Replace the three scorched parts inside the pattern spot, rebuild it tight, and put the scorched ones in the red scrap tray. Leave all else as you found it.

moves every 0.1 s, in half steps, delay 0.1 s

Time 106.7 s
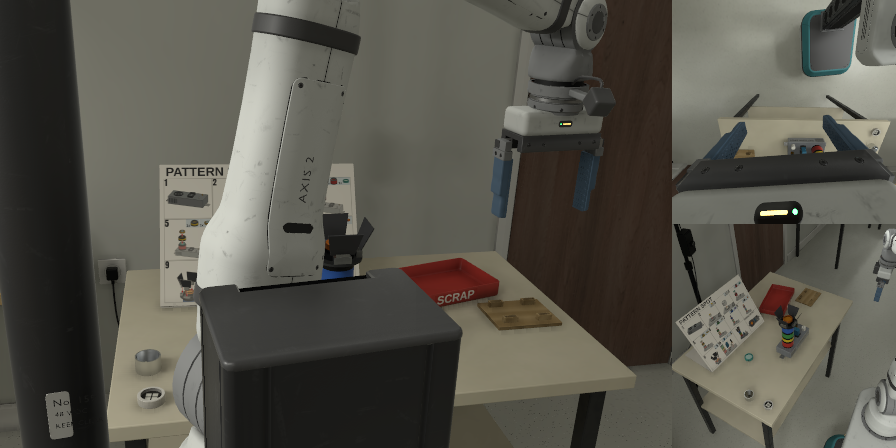C520 R568570458500600499405500468110e499492399

hold
B500500502
B501500506
B501500513
B502500523
R499500501 B502500533
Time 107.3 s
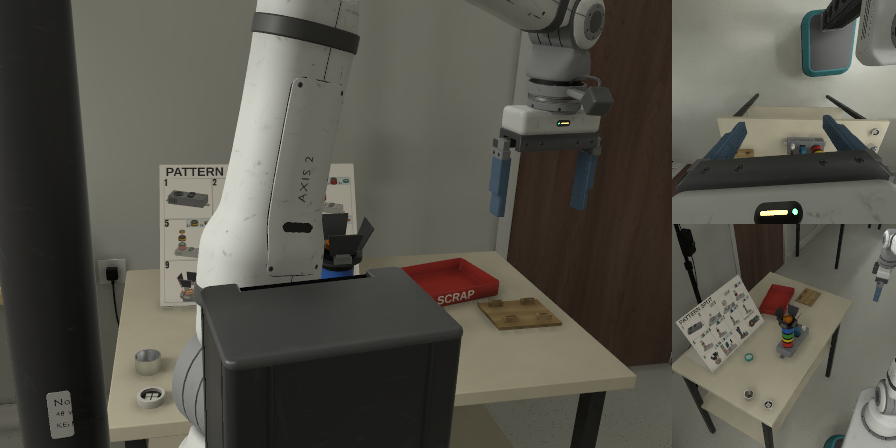C520 R567570459500600500406500466110e498492400

B503500541
R499500501 B503500550
B504500558
B505500567
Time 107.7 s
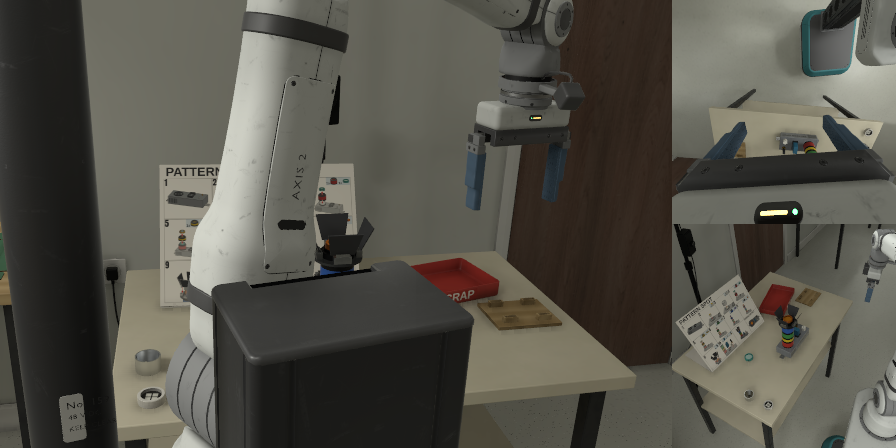C520 R558570467500600499409500458110e495492402

R499500501 B506500575
B506500581
B506500588
B507500596
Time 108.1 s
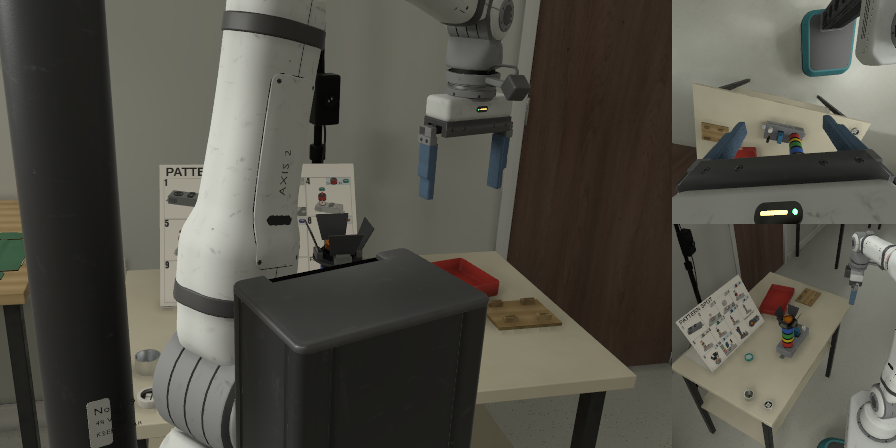C520 R542570479500600499417500445110e490492404

B508501603
R497500500 B508500609
R499500501500498500500 B508500615
B508501619
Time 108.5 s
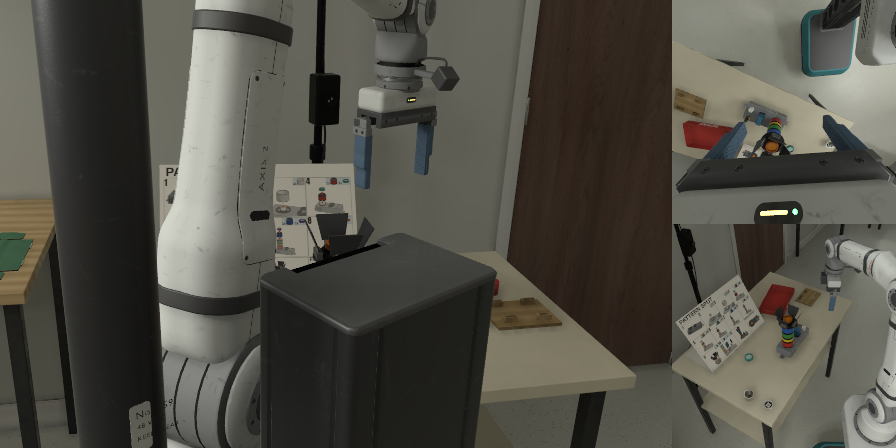C520 R518570490500600499430500429110e482492407

B509501624
B507499624
B508501624
B511504622
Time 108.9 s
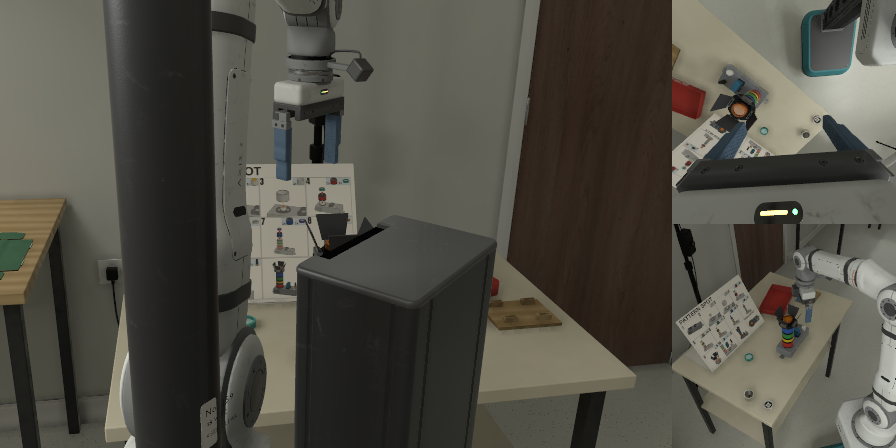C520 R486570497500600499451499413110e472492407

B509500621
B507498622
B511504615
B510504612
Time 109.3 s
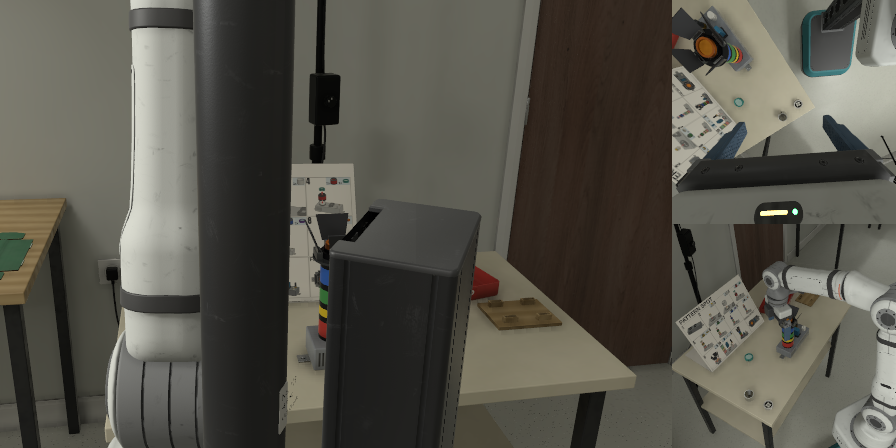C520 R449570494500600499477499403110e461492404

B507498606
B509503604
R494500494 B510506598
B507500593
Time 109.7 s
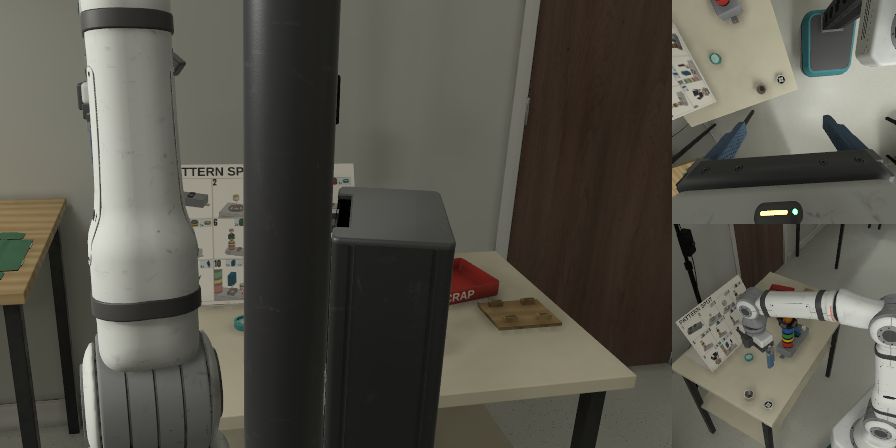C520 R418569482501600500501500400110e453492400

B507501595
B509506588
B507502583
B506501581
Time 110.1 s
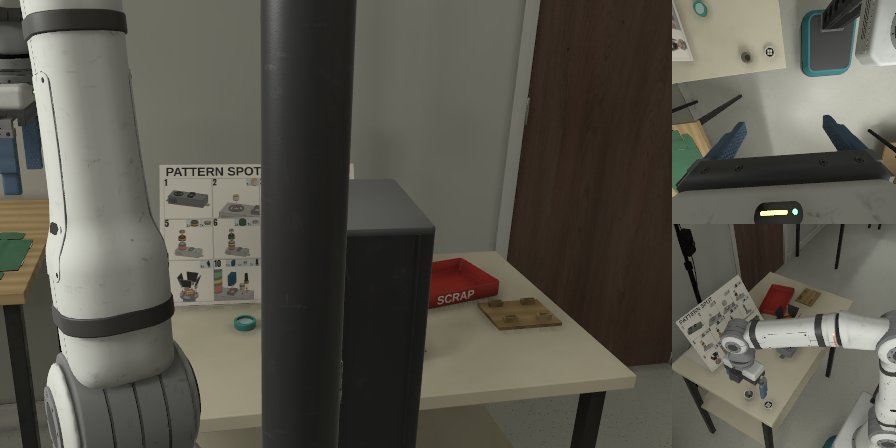C520 R395569468501600500523500403110e447492395

R507504515 B506505572
B504504568
B503502564
B505505557
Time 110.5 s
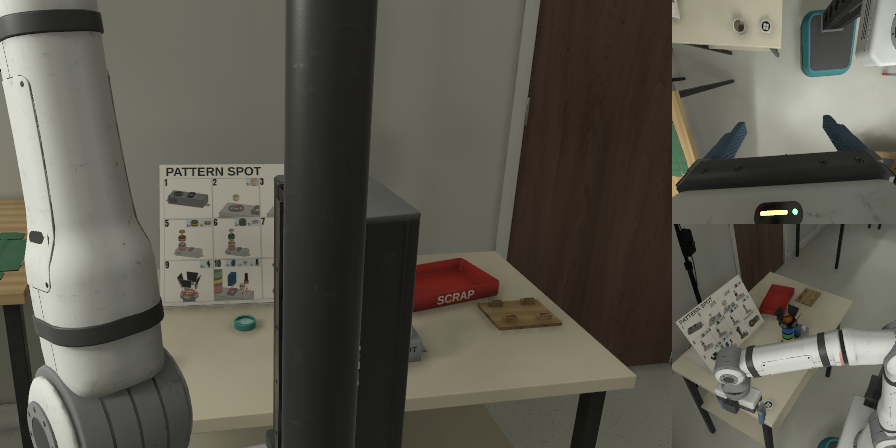C520 R381570457501600500538500408110e443492390

B505505550
B502503540
B501504535
R504500504500502500500 B501505527
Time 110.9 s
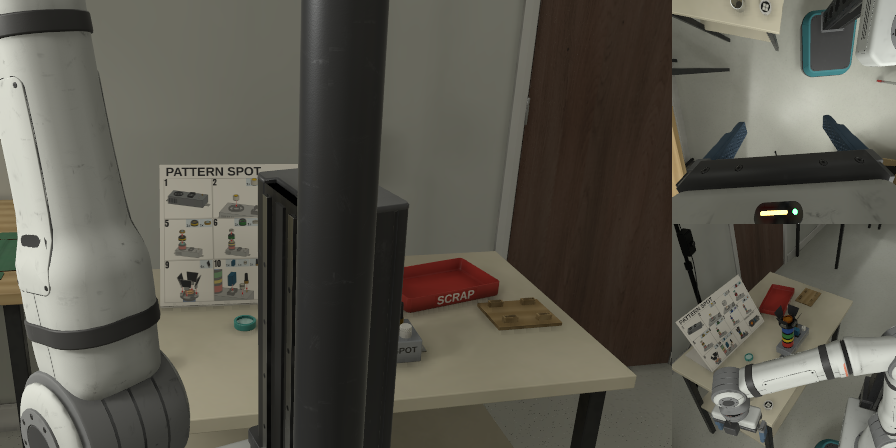C520 R373570447501600500547499412110e441492387

B501504521
hold
hold
R499500499
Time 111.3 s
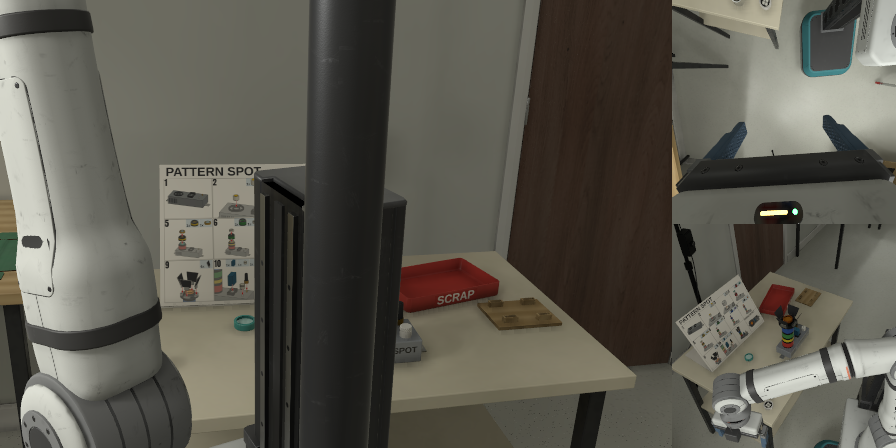C520 R371570444501600500548500413110e441492386

hold
hold
hold
hold
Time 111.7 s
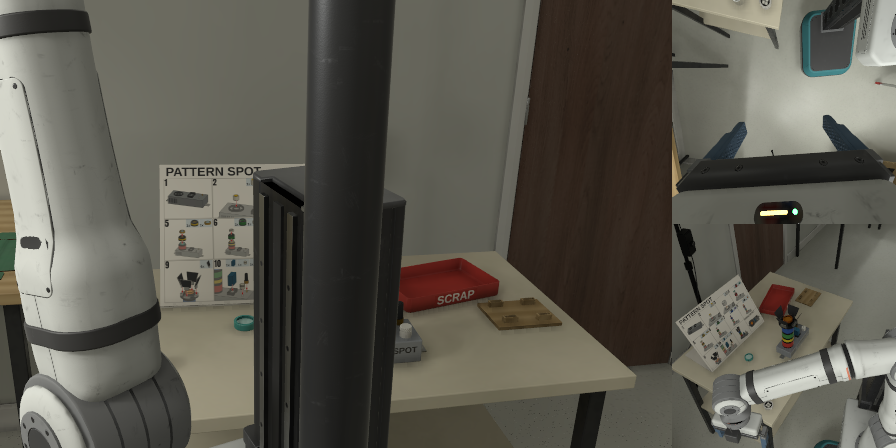C520 R371570444501600500549500413110e441492386

hold
hold
hold
B500500500
B497500499
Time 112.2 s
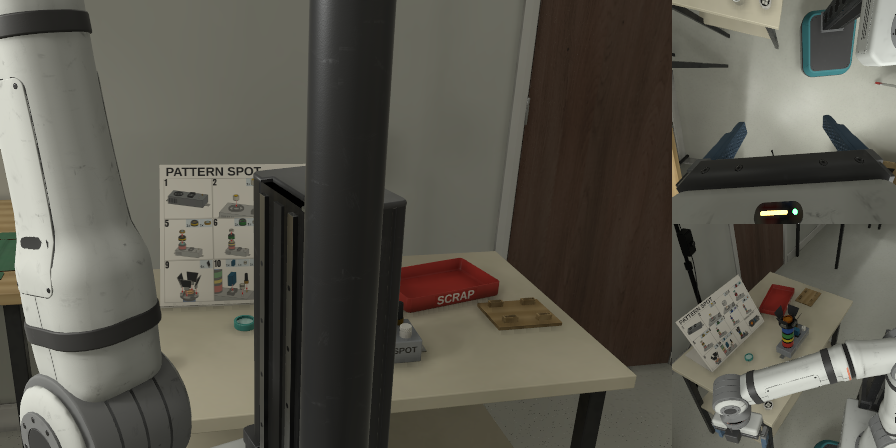C520 R371570444501600500549500413110e441492386

B492500497
B487500495
B481500492
B476500489
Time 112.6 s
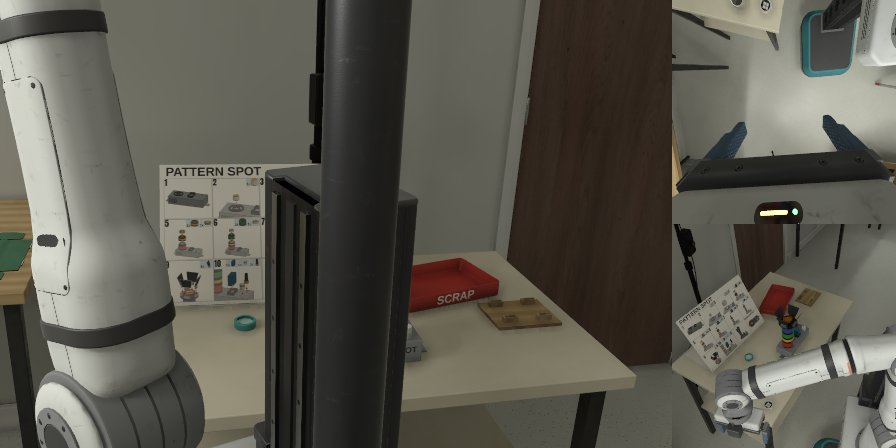C520 R376570447501600500548500412110e446492389

B470500488
B465500487
B460500486
B456500485
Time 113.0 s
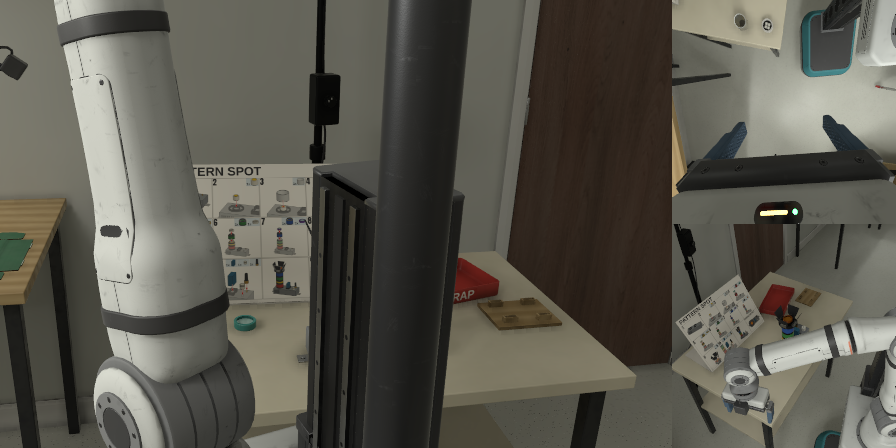C520 R391570456501600500545500411110e459492396

B452500483
B449500481
B447500480
R501500501 B445500479
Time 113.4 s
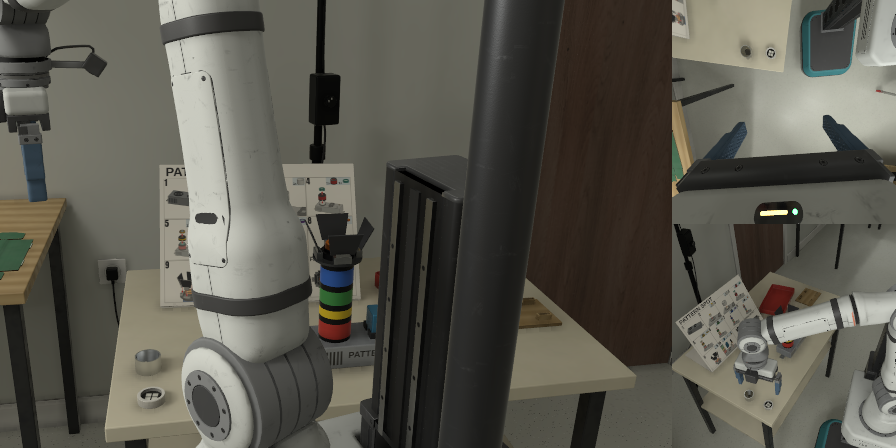C520 R412570469501600500541500409110e477492406

B443500477
B441500476
B440501475
B441501475
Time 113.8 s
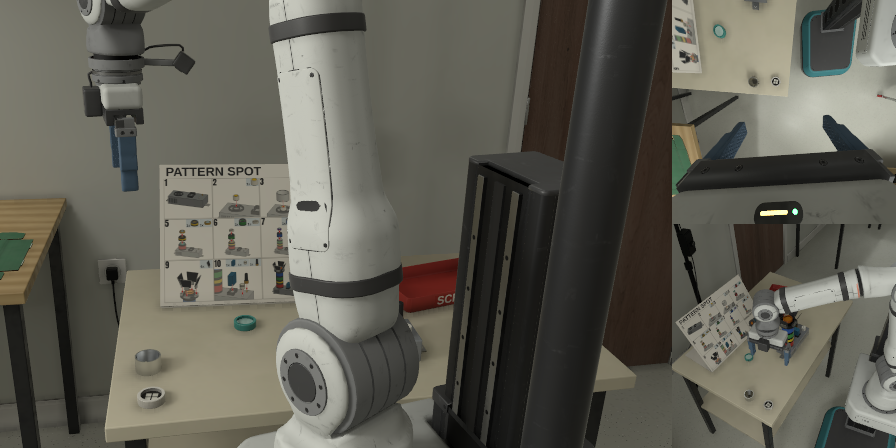C520 R438570483501600500537500407110e500492417

B442501475
B443501476
B445502476
B447502477
